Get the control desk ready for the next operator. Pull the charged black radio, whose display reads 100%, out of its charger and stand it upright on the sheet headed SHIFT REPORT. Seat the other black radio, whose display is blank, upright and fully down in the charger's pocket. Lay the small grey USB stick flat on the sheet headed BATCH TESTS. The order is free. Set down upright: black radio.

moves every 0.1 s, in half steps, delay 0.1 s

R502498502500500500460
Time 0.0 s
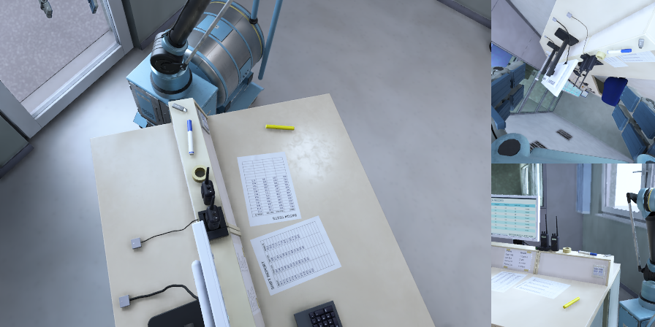C566 R392702460538545419581526552120

R514502497502498502460
R535506485503496508460
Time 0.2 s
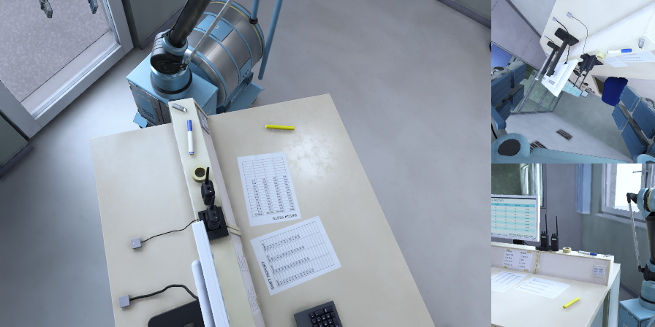C566 R393703459538545419581526553107

R561512471507494515468
R580514459508494519500
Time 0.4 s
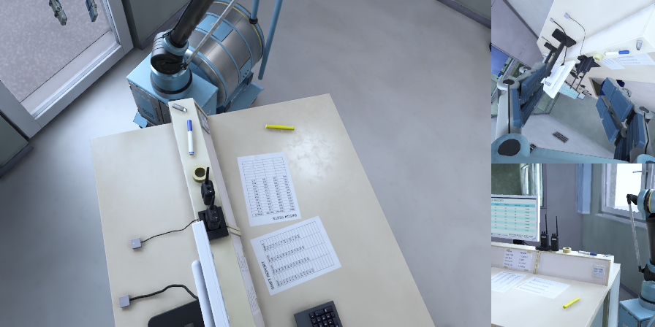C566 R399704455538549421578529555075

R588516456508492519500
R586516457508492519500
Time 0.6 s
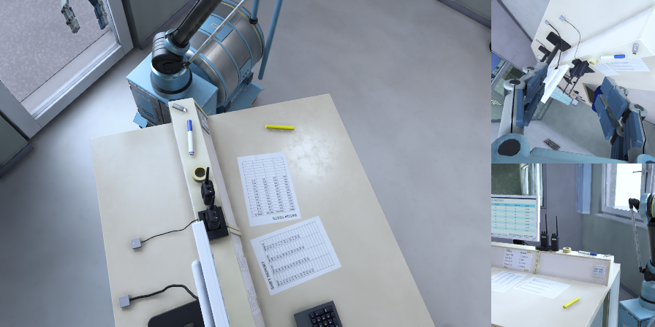C566 R408706450536555425574532559075

R580514461508492519500
R571512468507494517500
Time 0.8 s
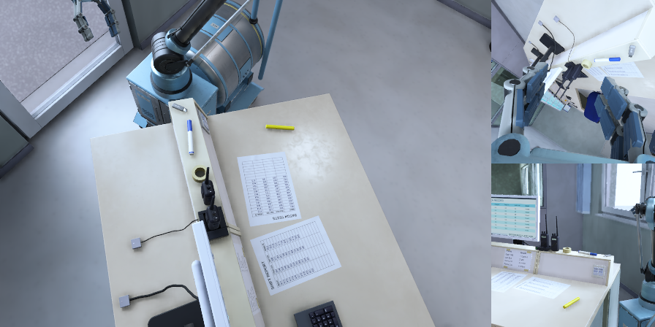C566 R419708444534561429569535563075

R561510471505494514500
R557508471505494514500
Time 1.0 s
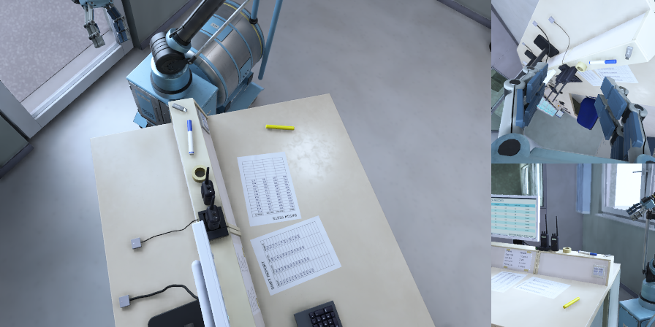C566 R423709441533564430567537565075

R555508473505496512500
R550508476503496510500
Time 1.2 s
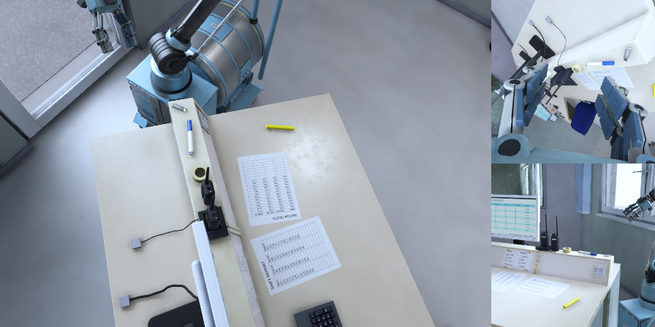C566 R431711437530568433563539567075

R548506476503496510500
R546506476505496510500
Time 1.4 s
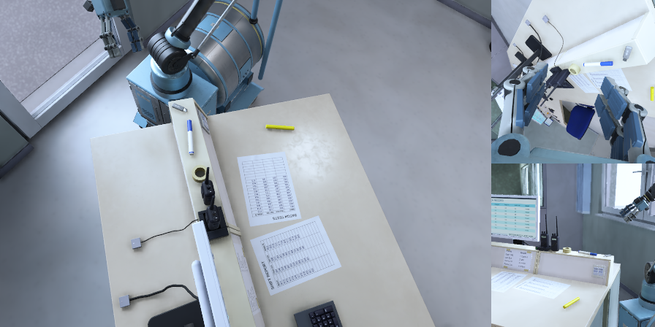C566 R434712435529569434561539569075

R546506476505494510500
R544506476503494510500
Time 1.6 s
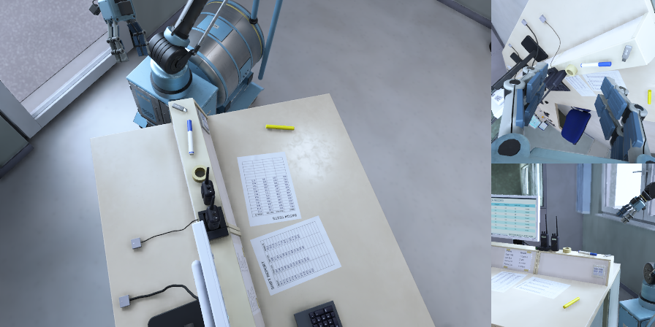C566 R440713431527573437557540571075

R544506474503496510500
R544506474503496510500
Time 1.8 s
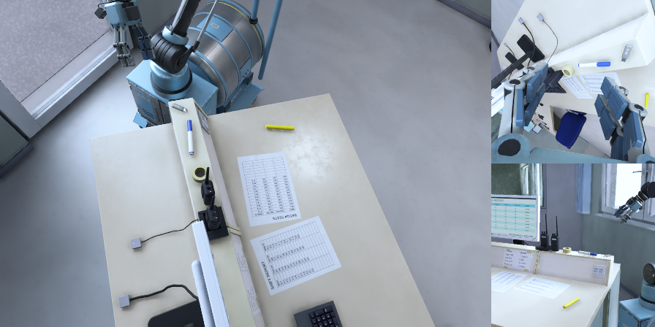C566 R445714428525575439555541573075

R545508472503494510500
R547508472505494510500
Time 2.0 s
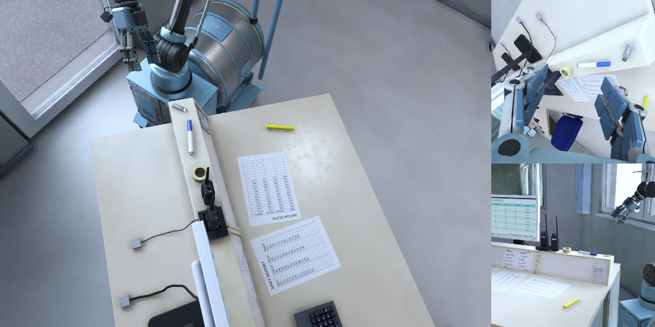C566 R448715426524576440552542574075

R547508470505496510500
R547508470505496510500
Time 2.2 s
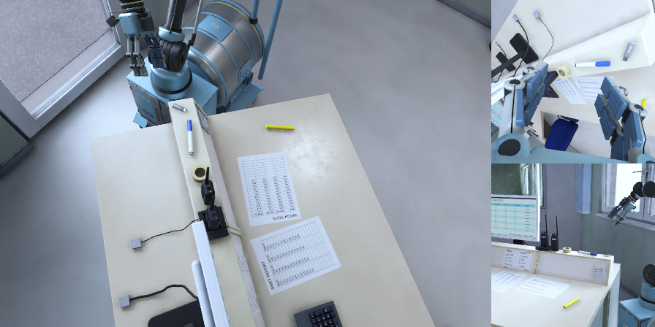C566 R454716422521579443548543576075

R549508466505494512500
R553510463507492513500
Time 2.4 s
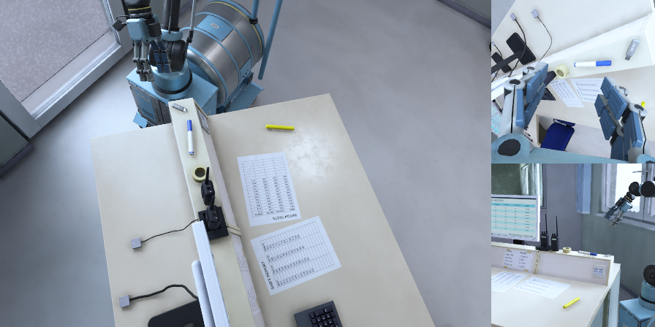C566 R458717419518581444545543578075

R556510461507492515500
R560512457507492515500
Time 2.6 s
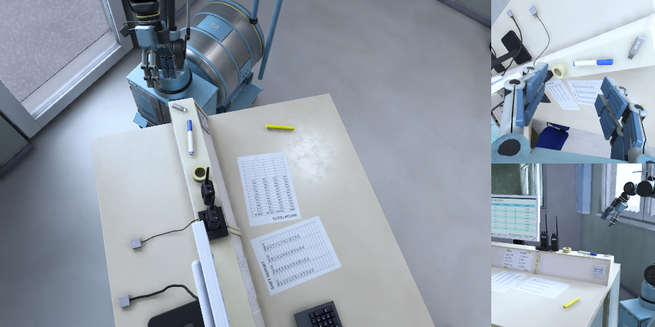C566 R463719414515583447541543580075

R569514450508492519500
R574518440510490521500
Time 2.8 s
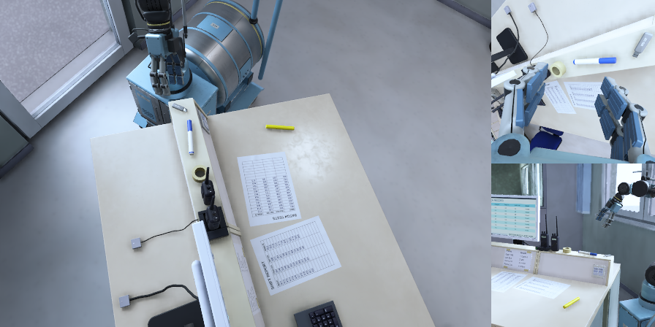C566 R472721407509587451534544583075

R578520433512490523500
R579522427514488525500
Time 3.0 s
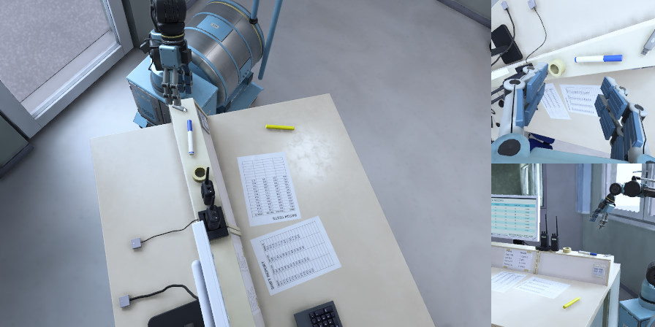C566 R480724399503589455526542587075

R579522425514488525500
R577520422514488525500
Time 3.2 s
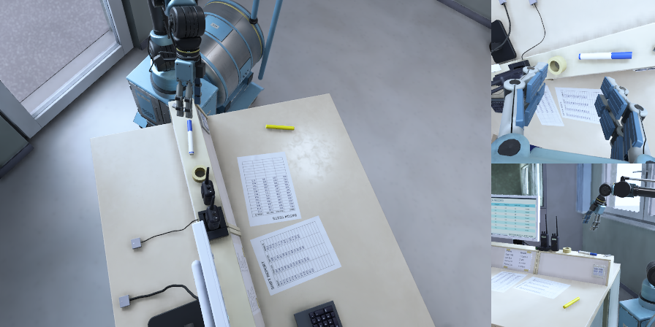C566 R489726390496592460518540590075

R575520422514488525500
R571522420514488527500
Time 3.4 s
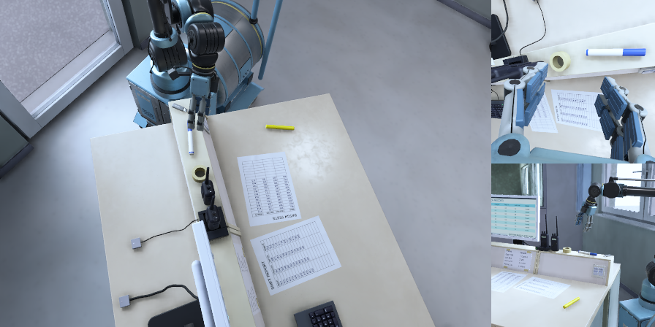C566 R496729381488593465510536593075

R567522418514488527500
R568522416514488527500
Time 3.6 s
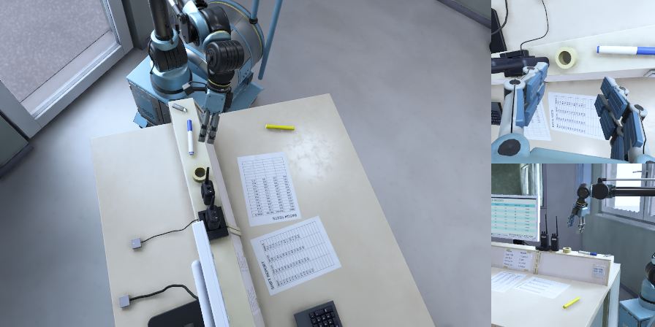C566 R502731374482593468505533594075

R564522413514488527500
R562522411514488527500
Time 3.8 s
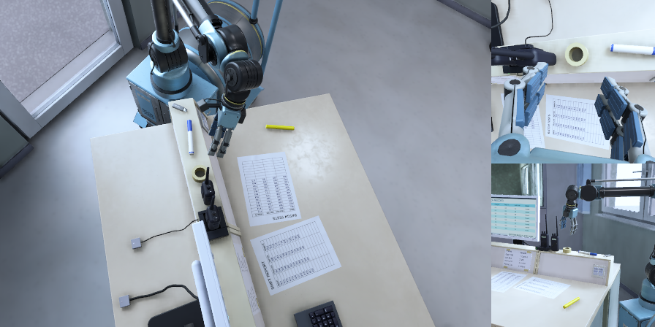C566 R509733365474592472497528596075

R560522409514488527500
R558522409514486527500
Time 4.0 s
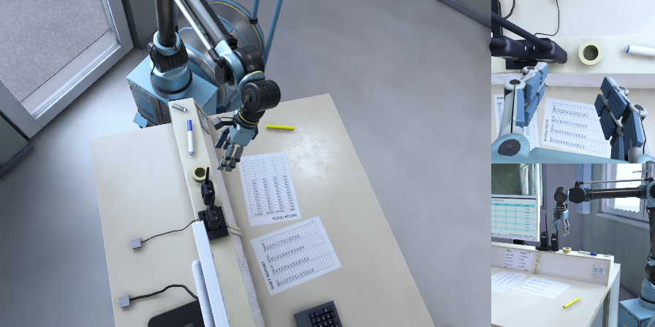C566 R517737352463590477488520597075

R554524408511486529500
R552524408511488529500
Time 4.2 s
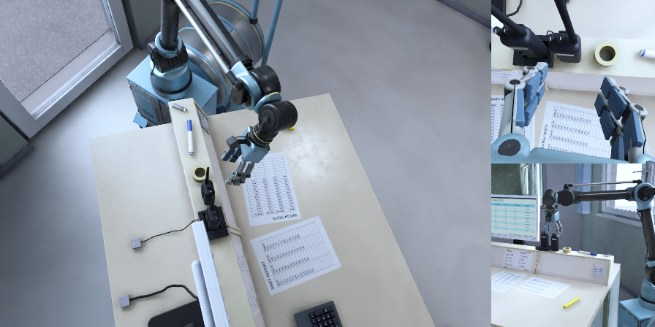C566 R522739342455587479481514597075

R552522410514488527500
R546520416512488525500
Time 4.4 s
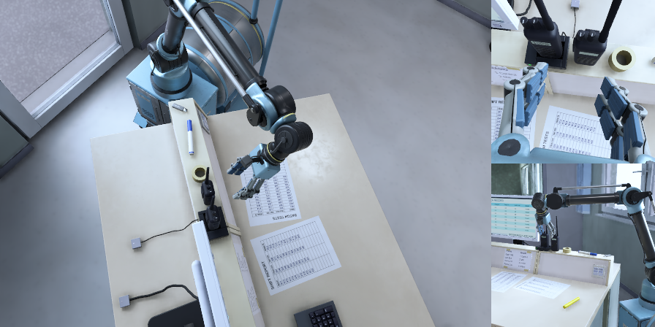C566 R526741334449584481477508597075

R534514435508490521500
R524510456505494514500
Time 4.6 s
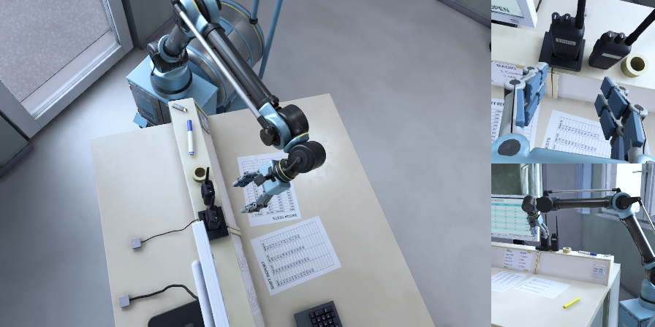C566 R530744325442580483473501596075

R514504479
R505500494500498502500
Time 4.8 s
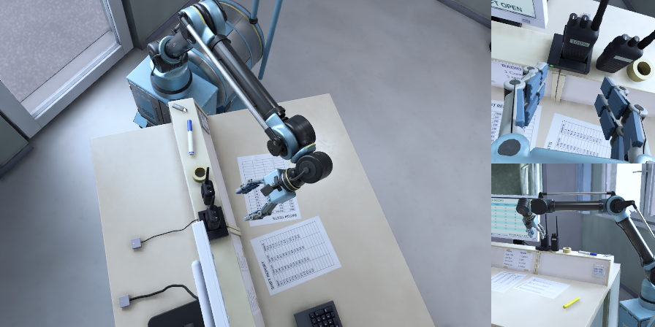C566 R531744323441579483472500596075

hold
hold
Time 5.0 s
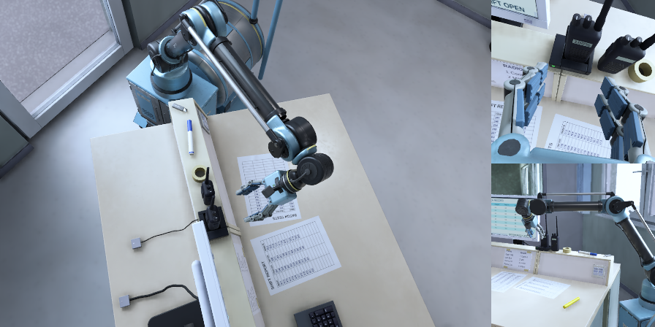C566 R531744323441578482472500596075

hold
hold
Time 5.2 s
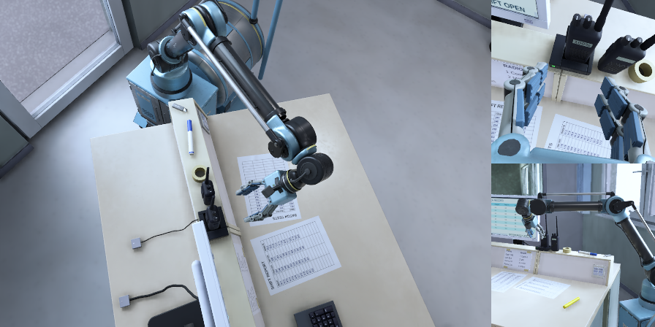C566 R531744323441579482472500596075

R502496504
hold
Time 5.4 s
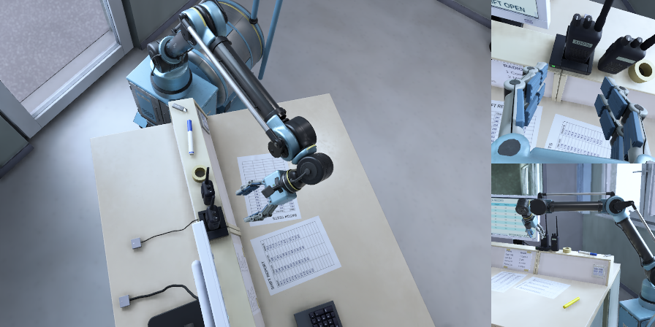C566 R531744323441579482472500596075

hold
R502498502
